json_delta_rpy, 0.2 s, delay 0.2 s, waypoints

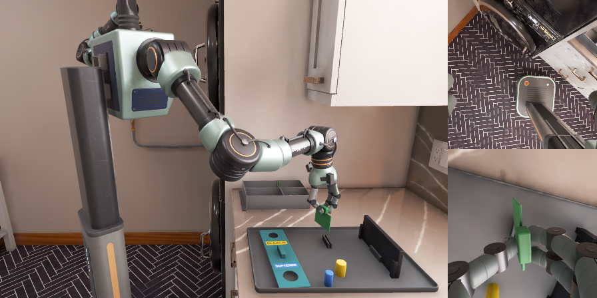R 451 -498 114, 13 -6 -99, 94 -31 14, 6, tips 0 -11 145, 12 12 146, -12 12 146. L 237 305 575, 32 -8 -94, 2 -100 9, 126, tips 0 75 145, 12 -74 147, -12 -74 147. Base. Camera -275 -946 536, 57 77 -27, 80 -60 -1

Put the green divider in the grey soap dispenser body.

{"right": {"position": {"x": 17.3, "y": 42.8, "z": 7.8}, "rotation": {"roll": 0.0, "pitch": 2.0, "yaw": 23.3}, "grip": 0.00, "thumb": {"thumb_x": 0.0, "thumb_y": 24.9, "thumb_z": -14.4}, "index": {"index_x": 0.0, "index_y": -19.5, "index_z": -9.5}, "middle": {"middle_x": 0.0, "middle_y": -19.5, "middle_z": -9.5}}, "left": {"position": {"x": 0.8, "y": 0.8, "z": -0.3}}, "base": {"forward": -0.1, "left": 0.3, "turn_left": 0.0}}
